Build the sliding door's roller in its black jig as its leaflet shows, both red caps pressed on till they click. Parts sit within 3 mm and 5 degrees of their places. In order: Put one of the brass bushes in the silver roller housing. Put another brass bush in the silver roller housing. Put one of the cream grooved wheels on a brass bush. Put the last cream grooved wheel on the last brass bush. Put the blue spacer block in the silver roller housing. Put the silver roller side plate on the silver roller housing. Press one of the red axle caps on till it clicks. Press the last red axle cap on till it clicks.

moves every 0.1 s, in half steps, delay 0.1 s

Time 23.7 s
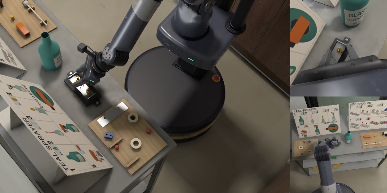C562 R457777413438578506508499600050e527660443

R538458477500494500500
R560458459499492502500
R578470447500490500500
R586482443500488500500
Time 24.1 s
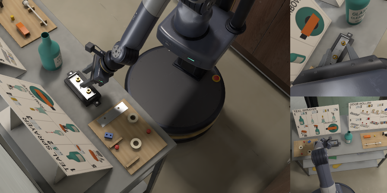C562 R467769407437578503504499600050e535655445

R588488439500488500500
R589494438500488500500
R587498441500488500500
R590502440498488499500
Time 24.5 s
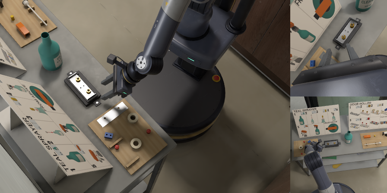C562 R486767393437577497494499600050e545653441

R588506439498488499500
R584512441500488500500
R574518449501488498500
R552522463
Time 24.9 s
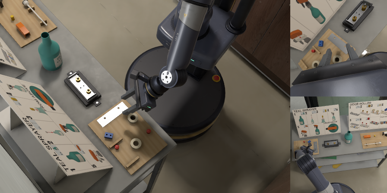C562 R505769381437577492486499599050e554654435

R525522481498496499500
R509518494
hold
hold
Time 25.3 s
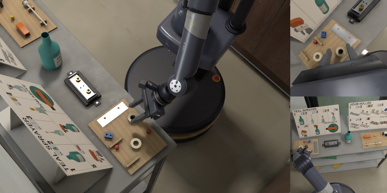C562 R510773376438578490483499599050e557657430

hold
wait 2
R498498503
hold
hold
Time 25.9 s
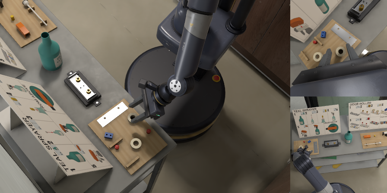C562 R510773377438578490483500599050e557657430

hold
R499516502
R499532502
R499536502
R501528503
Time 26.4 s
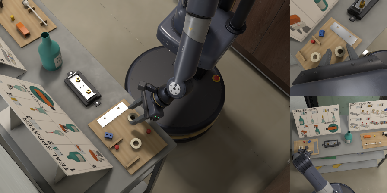C562 R510778377438578490483499599050e556659428

R502516501
hold
hold
hold
R499498502502500501476
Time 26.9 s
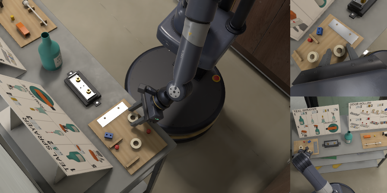C562 R510781377438578490483500599050e556661425

hold
hold
hold
hold
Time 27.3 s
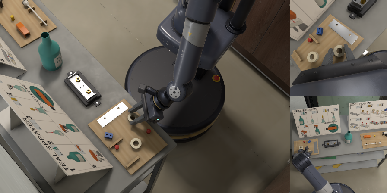C562 R510780377438578490483499599036e556661425

hold
R499492502
R499480502
R488464511498502499500
R469446524498504499500
R444442542500508500500
